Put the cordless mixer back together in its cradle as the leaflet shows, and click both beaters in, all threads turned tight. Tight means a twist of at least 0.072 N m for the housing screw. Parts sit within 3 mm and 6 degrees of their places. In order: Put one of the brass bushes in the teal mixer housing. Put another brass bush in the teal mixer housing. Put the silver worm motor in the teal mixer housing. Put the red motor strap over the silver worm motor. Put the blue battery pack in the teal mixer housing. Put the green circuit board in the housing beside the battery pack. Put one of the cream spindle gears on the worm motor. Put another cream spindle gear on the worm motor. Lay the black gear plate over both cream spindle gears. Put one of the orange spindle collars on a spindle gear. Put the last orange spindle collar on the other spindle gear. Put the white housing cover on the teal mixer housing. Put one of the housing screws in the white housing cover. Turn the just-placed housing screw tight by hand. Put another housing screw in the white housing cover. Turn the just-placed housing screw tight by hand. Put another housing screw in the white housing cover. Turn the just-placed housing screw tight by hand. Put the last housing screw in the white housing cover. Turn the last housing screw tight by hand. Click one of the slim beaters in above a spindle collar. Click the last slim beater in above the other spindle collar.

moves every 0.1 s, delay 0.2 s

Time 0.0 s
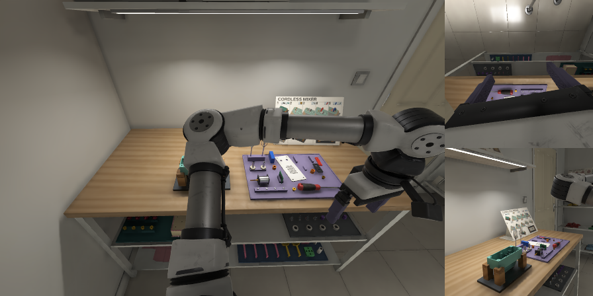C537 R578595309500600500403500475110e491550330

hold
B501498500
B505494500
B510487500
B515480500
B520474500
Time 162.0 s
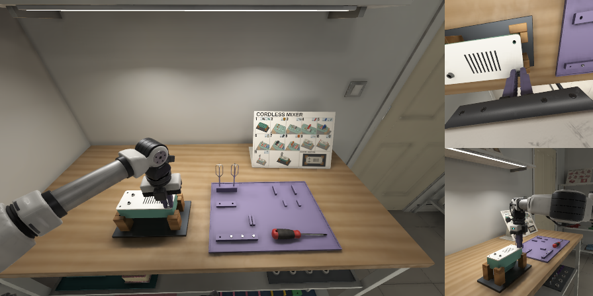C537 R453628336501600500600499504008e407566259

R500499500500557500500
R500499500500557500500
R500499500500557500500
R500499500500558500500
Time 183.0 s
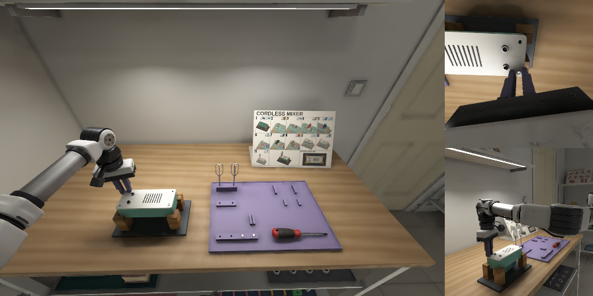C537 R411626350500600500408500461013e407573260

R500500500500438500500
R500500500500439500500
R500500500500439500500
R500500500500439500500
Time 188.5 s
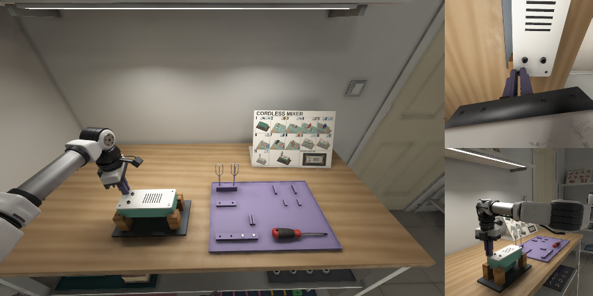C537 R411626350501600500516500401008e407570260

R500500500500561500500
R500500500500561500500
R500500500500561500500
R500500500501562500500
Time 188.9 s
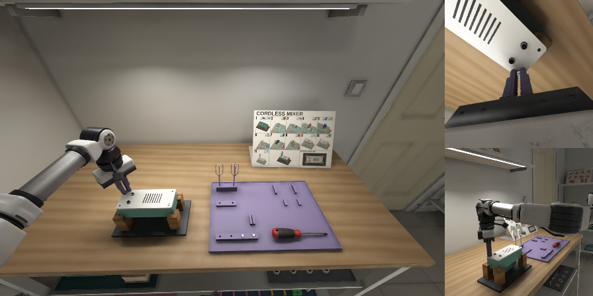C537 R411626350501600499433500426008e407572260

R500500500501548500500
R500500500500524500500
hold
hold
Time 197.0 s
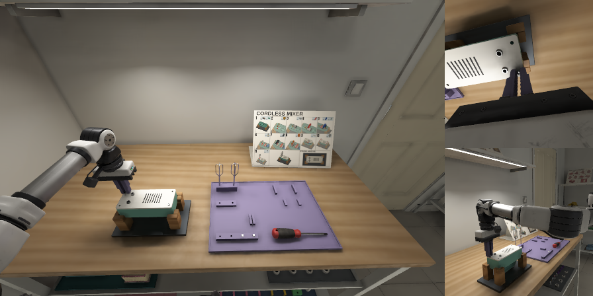C537 R411626350500600500400500494008e407575260

hold
hold
R500500500500496500500
R500500500500476500500
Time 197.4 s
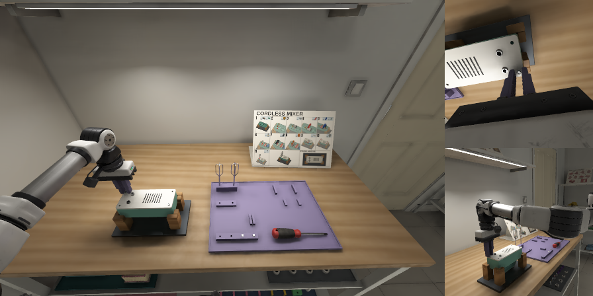C537 R411626350500600500400500494014e407575260

R500500500500454500500
R500500500500443500500
R500500500500440500500
R500500500500440500500
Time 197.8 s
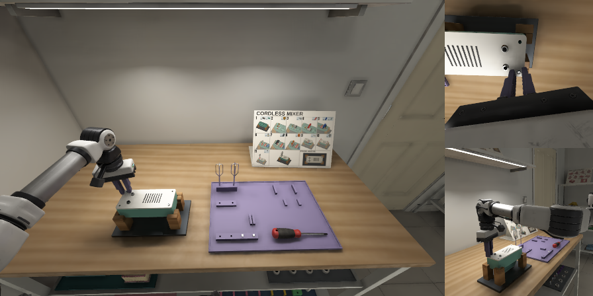C537 R411626350500600500408500461014e407574260

R500500500500440500500
R500500500500440500500
R500500500500440500500e500499500
R500500500500441500500
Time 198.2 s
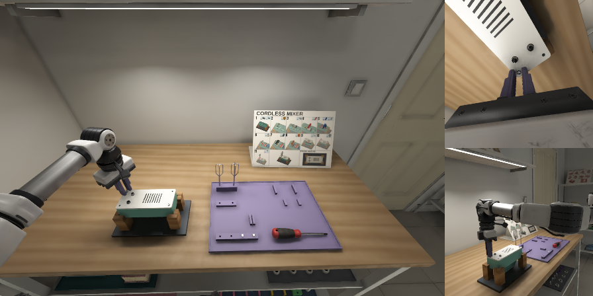C537 R411627350500600499470500404014e407572260

R500500500500441500500
R500500500500440500500
R500500500500440500500
R500500500500440500500
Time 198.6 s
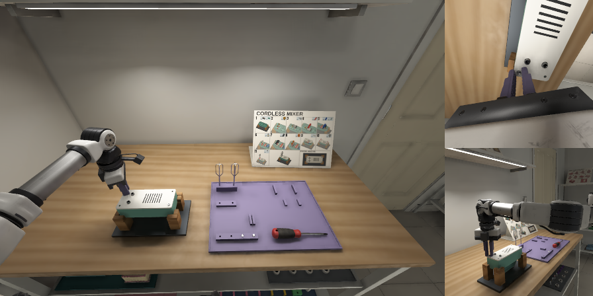C537 R411627350500600499563499422014e407570260

R500500500500440500500
R500500500500440500500
R500500500500441500500
R500500500500441500500
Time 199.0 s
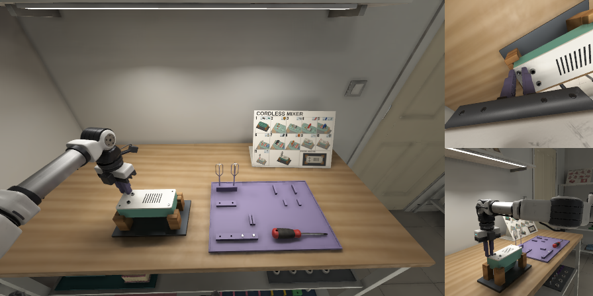C537 R411627350501600499599499488014e407568260

R500500500500440500500
R500499500500440501500e501495499
R500499500500440501500
R500500500500441500500
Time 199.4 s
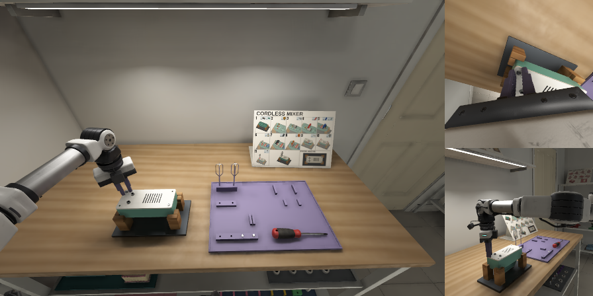C537 R411627350501600499573500568014e408565260

R500500500500441500500
R500500500500440500500
R501500500500440500500
R500500500500440500500
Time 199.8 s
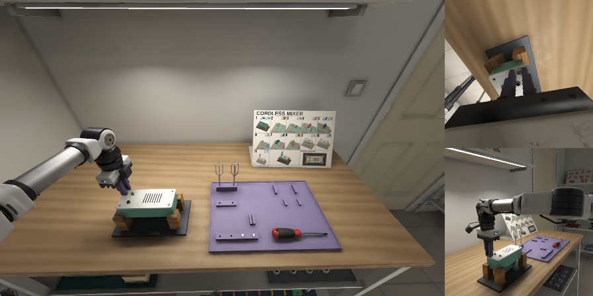C537 R411626350500600499484501599014e409560260

R500500500500444500500
R500500500500465500500
R500500500500487500500
R500500500
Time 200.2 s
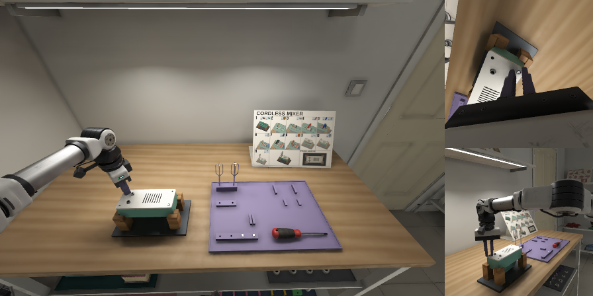C537 R411626350500600500421500562014e410557260

hold
R500500500500500500486
hold
hold
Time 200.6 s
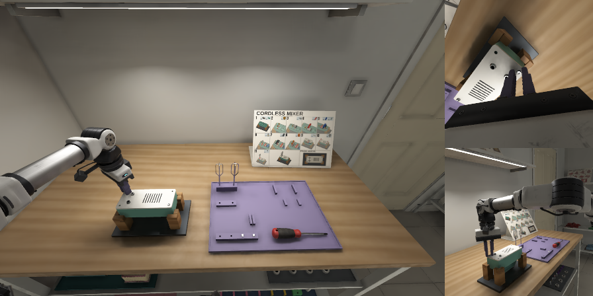C537 R411626350500600499415500552014e410556261

R500500499
hold
hold
R500500500500504500500
R500500500500524500500
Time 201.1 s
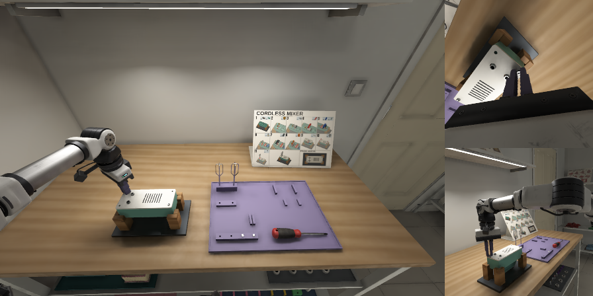C537 R411626349500600500415500552008e410556260

R500500500500546500500
R500500500500558500500
R500500500500560500500
R500500500500560500500e497512500
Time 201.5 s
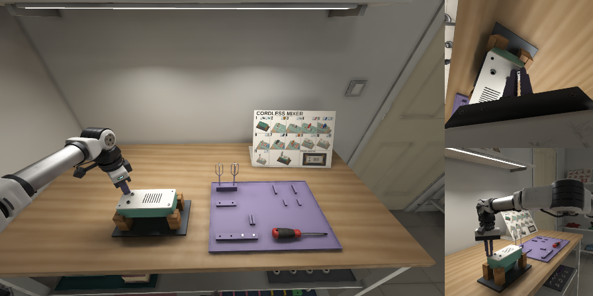C537 R411626349500600500437501577008e409558260

R500500500500559500500
R500500500500559500500
R500500500500560500500
R500500500500560500500
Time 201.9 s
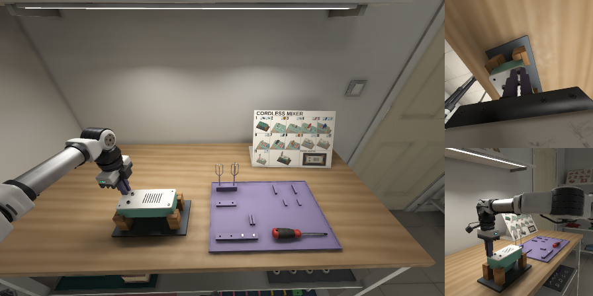C537 R411627349500600499519500598008e408562260

R500500500500560500500
R500500501500560500500
R500500501500560500500
R500500500500560500500
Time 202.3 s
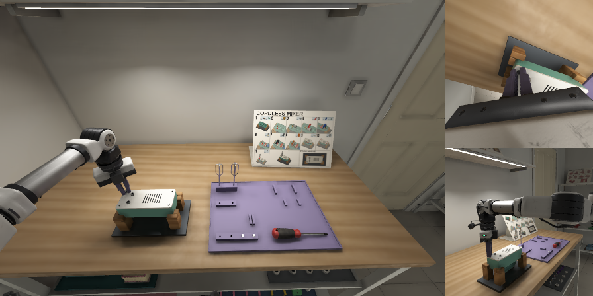C537 R411627349500600500592500539008e407566260

R500500500500560500500
R500500500500559500500
R500500500500559500500
R500500500500560500500
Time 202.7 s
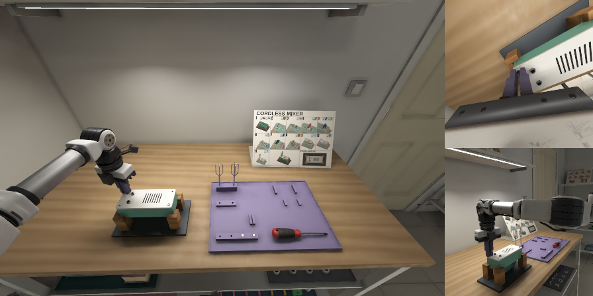C537 R411627350500600500589500454008e407569260

R500500500500560500500
R501500500500560500500e499509501
R501500500500560500500
R501500500500560500500
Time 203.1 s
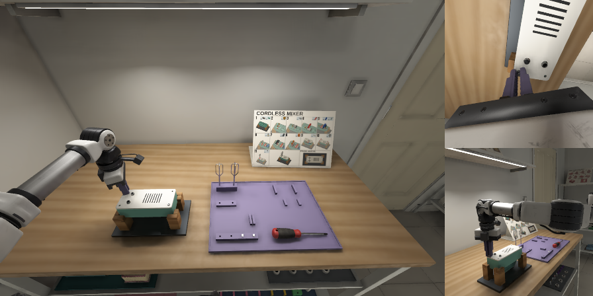C537 R411627350500600500522500402008e407572260

R500500500500560500500
R500500500500560500500
R500500500500560500500
R500500500500560500500
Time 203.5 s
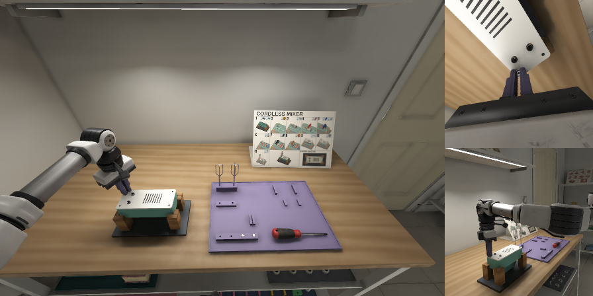C537 R411627350500600500448500414008e407573260

R500500500500556500500
R500500499500536500500
hold
hold
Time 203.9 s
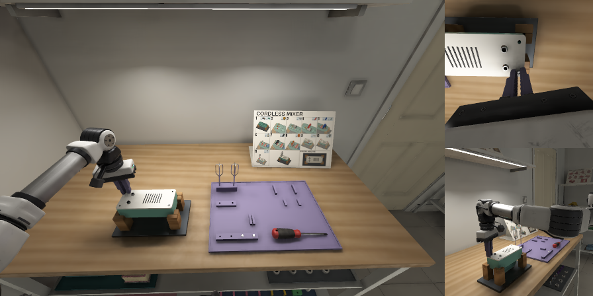C537 R411627350501600500402501482008e407574260

R500500500
R500500500500500500510
R500500500500500500506
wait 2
R500499500
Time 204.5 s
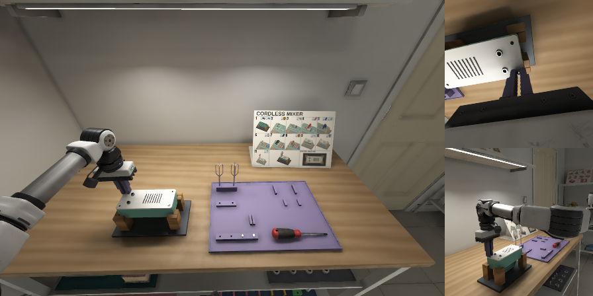C537 R411627350501600500400501494008e406575260

R500496500
R500491500
R500489500
R500490500
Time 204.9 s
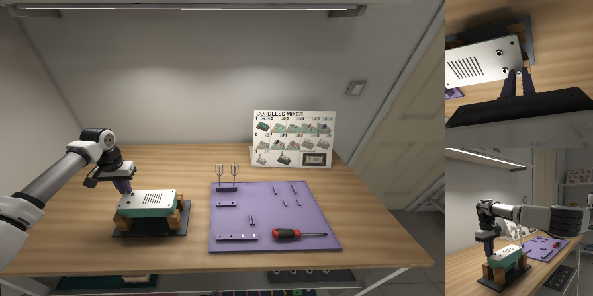C537 R411626350501600500400501494014e407574260

R500494500
hold
hold
hold
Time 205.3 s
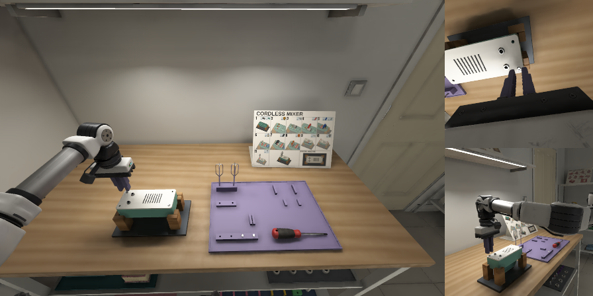C537 R411622350501600500400501494014e407572260

R503489499500498500507
R510478497500494500500
R528476493500486500500
R547482488500479500500
R559495485500474500500
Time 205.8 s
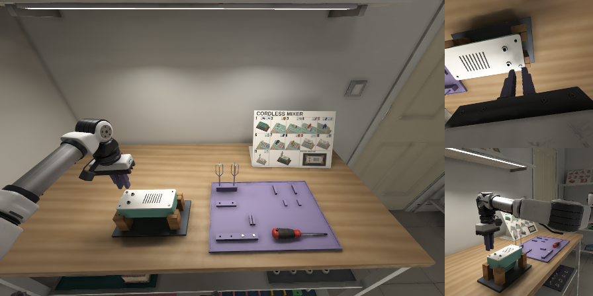C537 R413618349501600500400501490014e407570260

R563507484500471500500
R563516484500468500500
R563520484500466499500
R563521484500465499500
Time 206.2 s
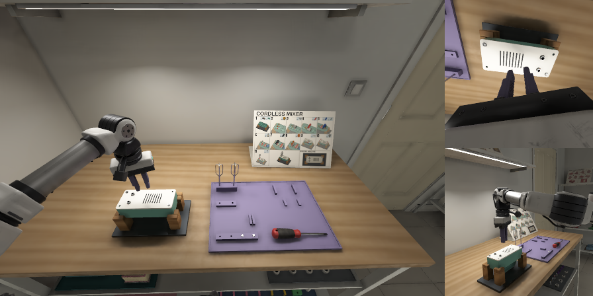C537 R435615344500600500410500456021e407566258

R563522484500464499500
R563522484500464499500
R563522484500464499500e510498533
R564522484500464499500e512501539
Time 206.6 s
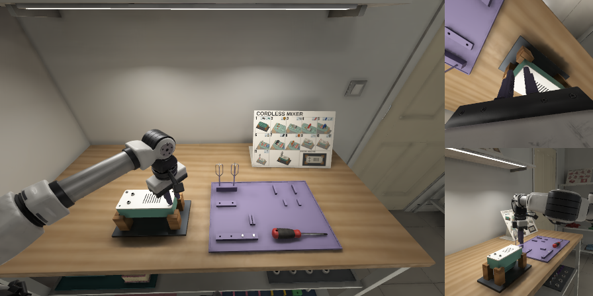C537 R464624336499600500448500414021e409563267

R564522484500465499500e517500545
R563523484500468499500
R561524485500470499500
R558525485500474499500
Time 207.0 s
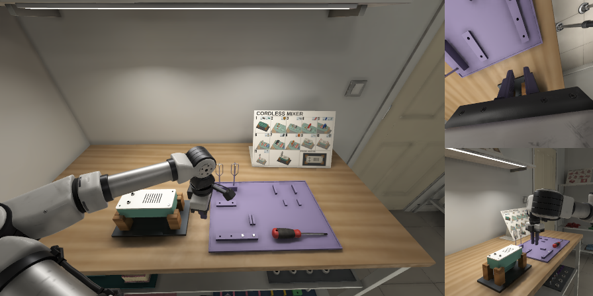C537 R488632330499600500491500400021e414563280

R552525487500478499500
R537521491500485499500
R521517495501491499500
R508509498
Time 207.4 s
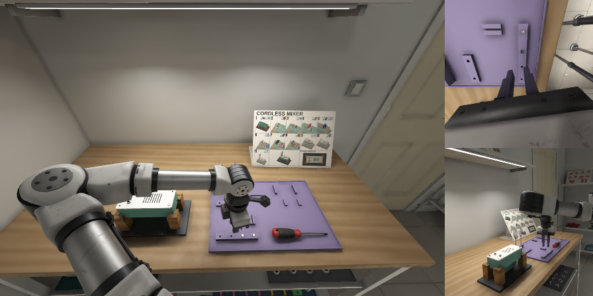C537 R512642324499600499529499404021e427564302

R502503499
hold
R500500500
R500501500
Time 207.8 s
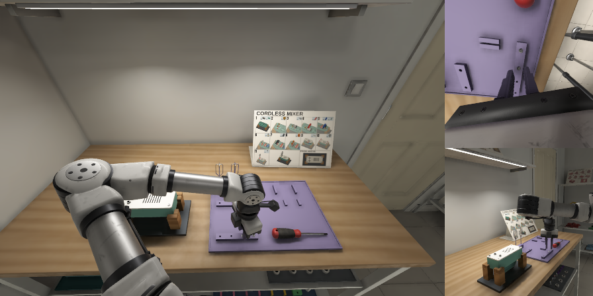C537 R517647323500600500537500407021e431567307

R499507500
R499513500
R499514501
R500510501
R500505500
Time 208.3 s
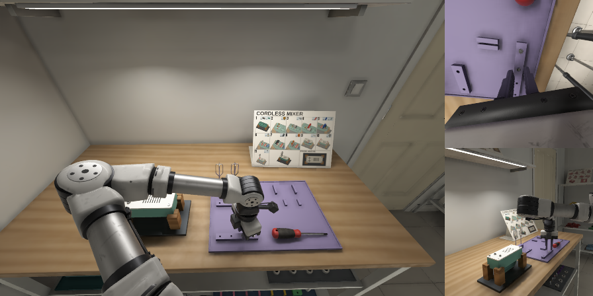C537 R517650322500600500536500407021e431568308

hold
hold
R500500500499500500479
hold
